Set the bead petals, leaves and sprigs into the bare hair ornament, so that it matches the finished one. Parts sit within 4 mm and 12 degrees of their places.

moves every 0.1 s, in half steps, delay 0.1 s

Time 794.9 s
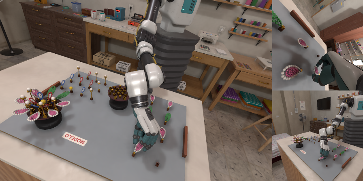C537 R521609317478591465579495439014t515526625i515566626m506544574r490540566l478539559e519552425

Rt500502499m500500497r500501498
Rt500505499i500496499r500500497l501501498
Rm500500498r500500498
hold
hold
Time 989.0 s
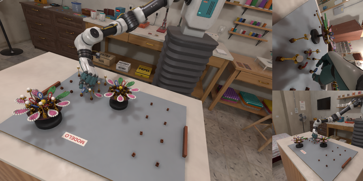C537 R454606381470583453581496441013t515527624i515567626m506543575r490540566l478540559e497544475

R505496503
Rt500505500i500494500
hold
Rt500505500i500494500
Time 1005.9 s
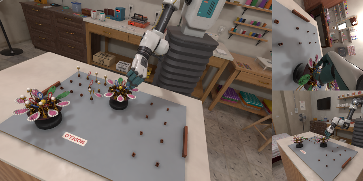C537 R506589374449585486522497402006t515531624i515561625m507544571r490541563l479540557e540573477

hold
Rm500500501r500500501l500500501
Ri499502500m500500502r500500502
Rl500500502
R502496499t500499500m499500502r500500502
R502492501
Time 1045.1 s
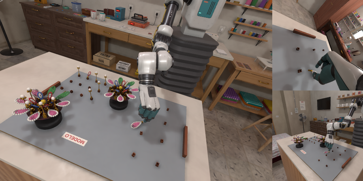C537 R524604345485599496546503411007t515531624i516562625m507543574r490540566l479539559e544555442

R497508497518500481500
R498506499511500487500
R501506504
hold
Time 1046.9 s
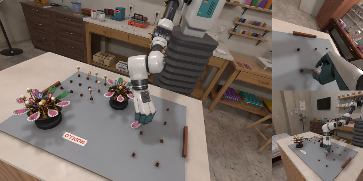C537 R524608345496600505546506412007t515531624i516562625m507543574r490540566l479539559e541548436

R503508503
R502508501
R502504501
R502500501
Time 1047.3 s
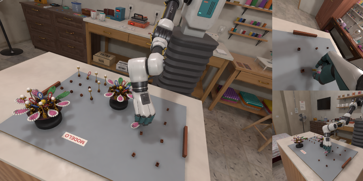C537 R524610345496600505545507411007t515531624i516562625m507543574r490540566l479539559e541547435

R503500503
Rt500505500i500495500
hold
Ri500495500
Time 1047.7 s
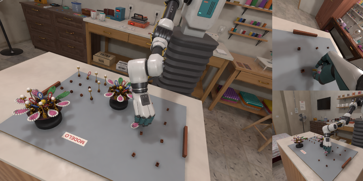C537 R524611345496600505545506411006t515532624i516562626m507543574r490540566l479539559e541547435

Rt500504500i501495500
Rt500504500i501495500
Rt499500500
Rt500502499i500497499m500500499r500500499
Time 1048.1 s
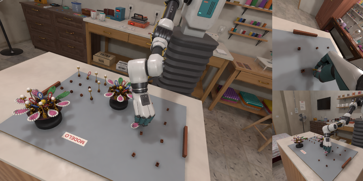C537 R524611345496600505545506411000t515537625i516556626m507543574r490540566l479539559e541547435

Rm500500498r500500498l500500498
Rt500506499i500496499m500500497
Rt501506499r500501498
hold
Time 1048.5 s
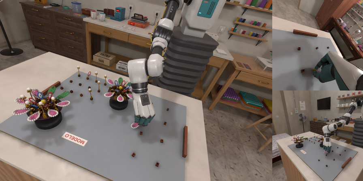C537 R524611345496600505545506411000t515537625i516555626m507543572r490540564l478539558e541547435

hold
hold
R502494501
R502488501
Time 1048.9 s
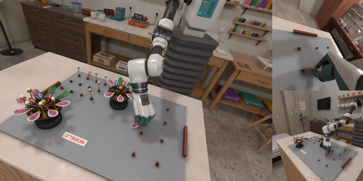C537 R524611345496600505545506411000t515537625i516556626m507543571r490541563l478539557e541547435

R502476501
R502466501499502502500
R501456498496508507500
R504450491492514510500
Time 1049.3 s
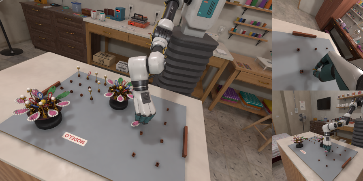C537 R524606344495600505544506411000t515537625i516555626m507543571r490541563l478539557e542549437

R504460484490520515500
R503472481489524520500
R505486480487526522500
R502492479488528524500
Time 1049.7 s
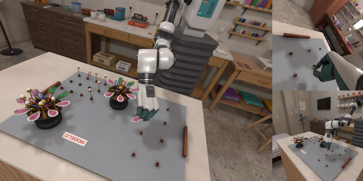C537 R524599341484599499530504405000t516537625i516555626m507543571r490541563l478539557e548553439

R504498478490528525500
R504502478492528525500
R504510478492528525500
R502520479492526525500
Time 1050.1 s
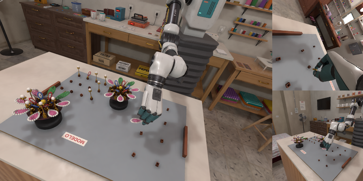C537 R523600336469595498512502401000t516537625i516555626m507543571r490541563l478539557e554553437

R503526482495520520500
R505524486496516516500t500503499i501495498m500500499r500500499l501501499
R503514495
R504506501499504504500
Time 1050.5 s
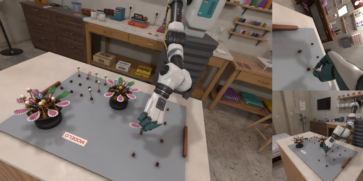C537 R523605332455589501495498400000t516537625i516555626m507543571r490541563l479540557e559547432

R501500502
hold
hold
hold
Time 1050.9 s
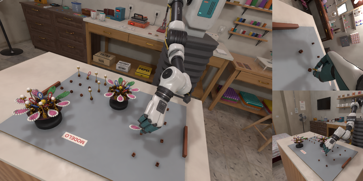C537 R523606332454589501494498400000t515537625i516554626m507543570r490541562l479540556e559546432

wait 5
R502492501
R503488503
R504478505i500497500
R505470509502502501500
R510460520505508505500
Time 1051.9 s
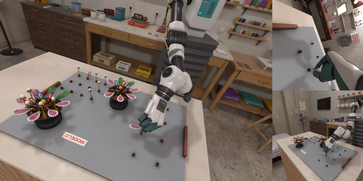C537 R523604332454589501494498400000t515537625i516555626m507543570r490541562l479540556e560548433

R515462533510514508500
R521474548516520512500
R524488558518524514500
R525512562520524513500
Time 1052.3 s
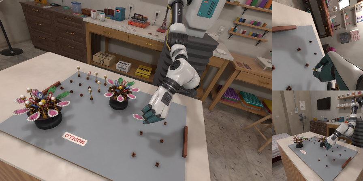C537 R525598338450586511485504401000t515537625i516555627m507543570r490541562l479540556e564550435

R523526560520524511500
R518534551519520509500
R515532539514514506500
R510520522507508504500
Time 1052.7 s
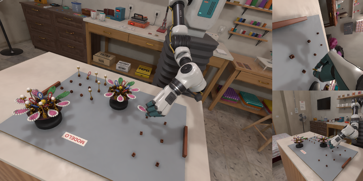C537 R530603351447579531469516406000t515537625i516555627m507543570r490541562l479540556e569552437

R507510511505504503500
R504502505
hold
hold
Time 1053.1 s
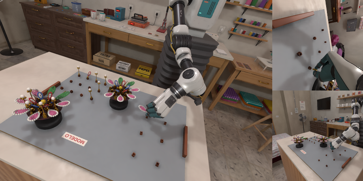C537 R531606354447576536465519408000t515537625i516555627m507543570r490541562l479540556e570552437

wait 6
R502494501
R502492501498498499500
R502488501498496499500
R501486504498494499500
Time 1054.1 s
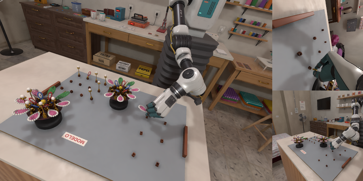C537 R531606354447577536465519408000t515537625i516555627m507543570r490541562l479540556e570552437

R501484504495490497500
R502486506493488498500
R501492504493490498500
R501502504495490497500
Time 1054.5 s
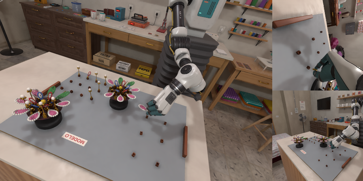C537 R531604354446579529473516405000t515537625i516555627m507543570r490541562l479540556e570557442

R501508504498492499500
R503510503498496499500
R502506501
hold
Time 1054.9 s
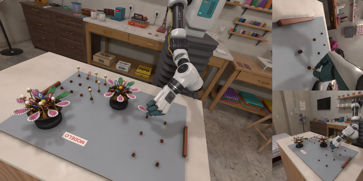C537 R531605354446581525477514404000t515537625i516555627m507543570r490541562l479540556e570558444

hold
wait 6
R502498501
R502500501502498501500
R503504503
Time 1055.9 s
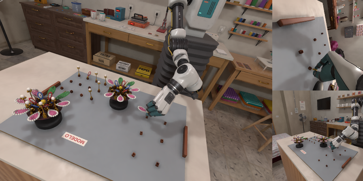C537 R531606354446581525477514404000t515537625i516555627m507543570r490541562l479540556e569558444

R503504503
R503506503
R502504501
R502504501
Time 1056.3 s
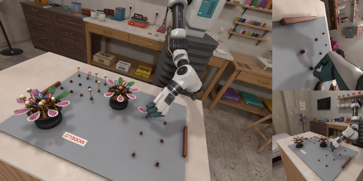C537 R531608354446580525478515404000t515537625i516555627m507543570r490541562l479540556e569559444

R502502501
Ri501496498
R501498502
R501498502
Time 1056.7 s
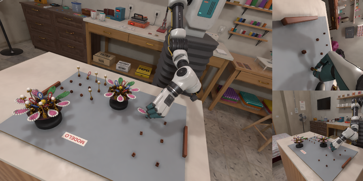C537 R531609354446580525478515404000t515537625i516555626m507543570r490541562l479540556e569558444

hold
hold
R502496501
hold
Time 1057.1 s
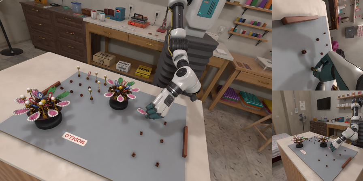C537 R531609354446580525478515404000t515537625i516555626m507543570r490541562l479540556e569558444

hold
hold
hold
hold
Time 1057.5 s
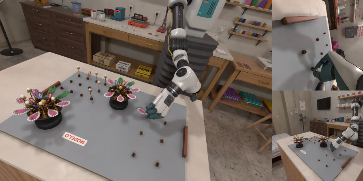C537 R531609354446580525478515404000t515537625i516555626m507543570r490541562l479540556e569558444

hold
hold
hold
hold
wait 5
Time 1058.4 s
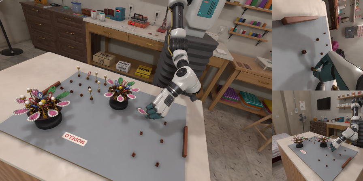C537 R531609354446580525478515404000t515537625i516555626m507543570r490541562l479540556e569558444

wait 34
R502498501
R502500501
R502500501
R502500501
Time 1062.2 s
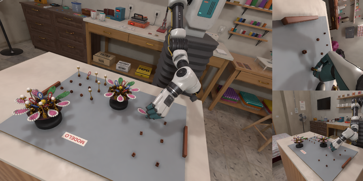C537 R531610354446580525478515404000t515537625i516555626m507543570r490541562l479540556e569558444

hold
R501500502
hold
hold
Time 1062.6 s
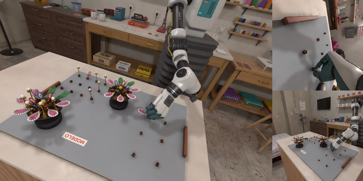C537 R531610354446580525478515404000t515537625i516555626m507543570r490541562l479540556e569558444

R503498503
hold
hold
Rt501504499i500497499
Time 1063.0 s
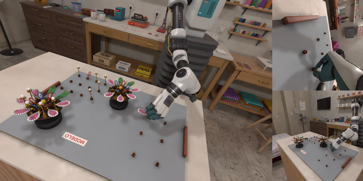C537 R531610354446580525478515404000t515537625i516555626m507543570r490541562l479540556e569558444

hold
hold
hold
hold
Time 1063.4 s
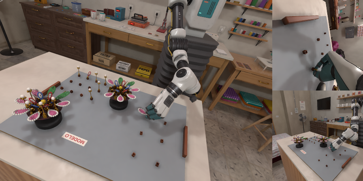C537 R531610354446580525478515404000t516537624i516555626m507543570r490541562l479540556e569558444

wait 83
Rt500504499
hold
hold
hold
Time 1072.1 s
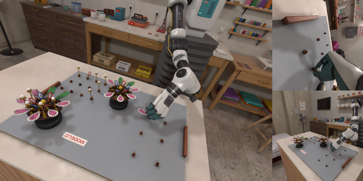C537 R531610354446580525478515404000t515538624i516555626m507543570r490541562l479540556e569558444

hold
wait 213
Rt500502499i500498499
Rt500501500i500499500
Rt500498500i500502500
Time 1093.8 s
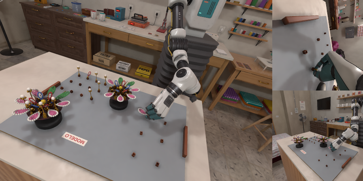C537 R531610354446580525478515404000t515538624i516556626m507543570r490541562l479540556e569558444

Rt500496500i499504500
Rt500494500i499506500m500500501r500500501l500500501
Rt500496500i499506499m500500502r500500502l500500502
Ri500503500
